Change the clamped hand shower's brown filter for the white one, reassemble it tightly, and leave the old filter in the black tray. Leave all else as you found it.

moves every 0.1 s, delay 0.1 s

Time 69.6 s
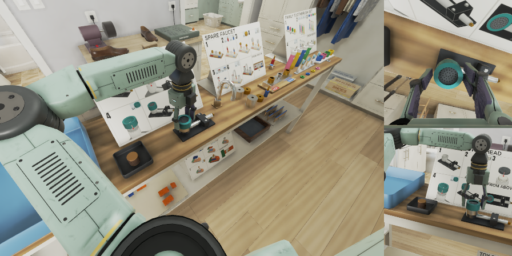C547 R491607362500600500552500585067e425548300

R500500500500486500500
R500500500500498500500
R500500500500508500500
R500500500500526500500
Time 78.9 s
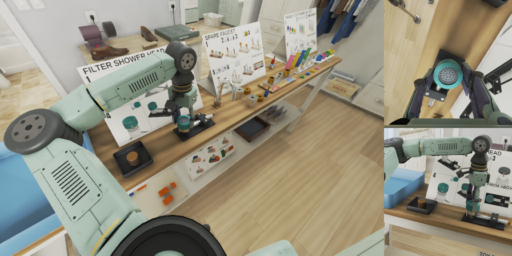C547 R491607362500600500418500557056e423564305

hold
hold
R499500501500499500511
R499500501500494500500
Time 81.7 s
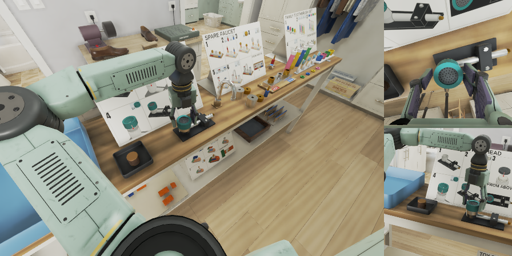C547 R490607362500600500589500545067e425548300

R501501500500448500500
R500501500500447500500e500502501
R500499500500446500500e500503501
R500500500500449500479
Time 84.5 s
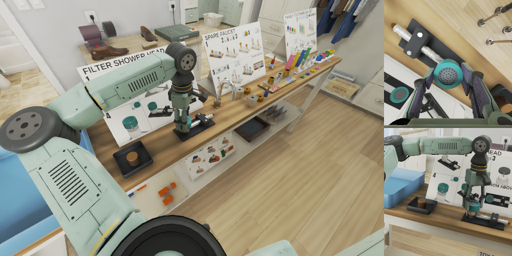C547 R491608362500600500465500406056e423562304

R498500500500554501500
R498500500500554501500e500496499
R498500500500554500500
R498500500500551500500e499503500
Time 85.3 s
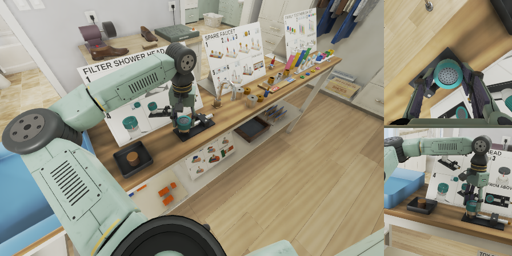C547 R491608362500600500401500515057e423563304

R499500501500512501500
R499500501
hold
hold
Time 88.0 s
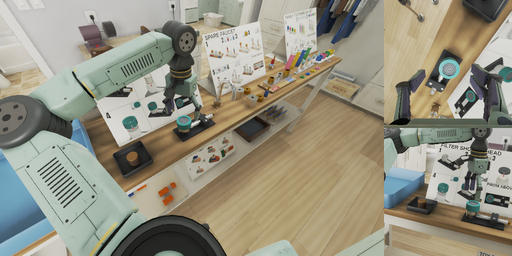C547 R491593358500600500409500542099e424553301

R500487479
R501492485
R501494490
R500496493
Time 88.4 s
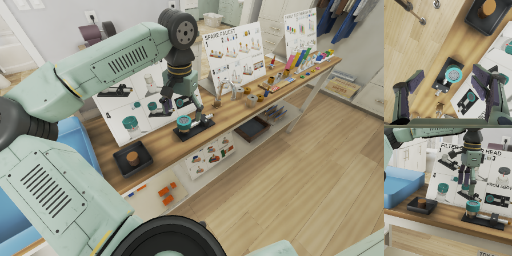C547 R491587349500600500409500542100e422550296

R500498495
R500499497
hold
hold
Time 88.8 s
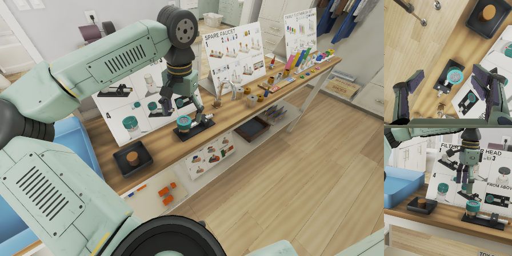C547 R491586347500600500409500542100e421549295

hold
hold
hold
hold
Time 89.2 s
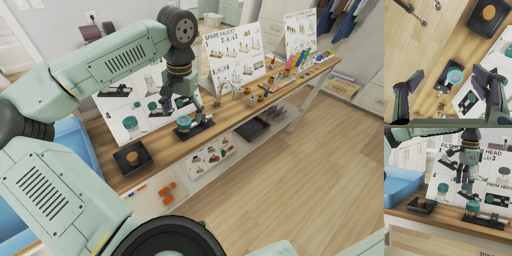C547 R491586347500600500409500542100e421549295

hold
hold
hold
hold
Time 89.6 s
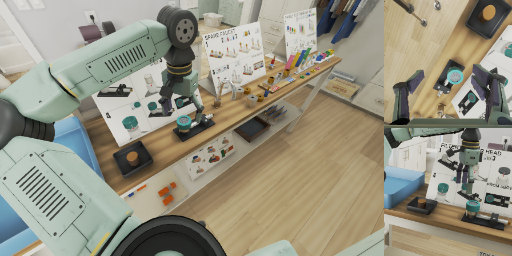C547 R491586347500600500409500542100e421549295

done
